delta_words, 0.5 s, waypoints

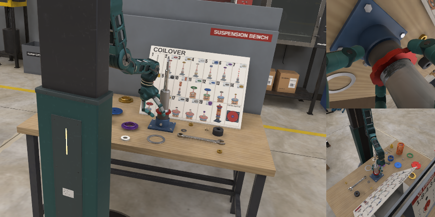R 31 612 1467, 50 86 -1, 86 -50 -1, 74, tips 0 -34 150, 44 25 153, -44 25 153. Base. Camera 692, 3 37 93, 100 -9 0

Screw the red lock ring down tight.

R right 7 away 17 tipaway 1 cw 45 close 7t500487502i497498500m505497499
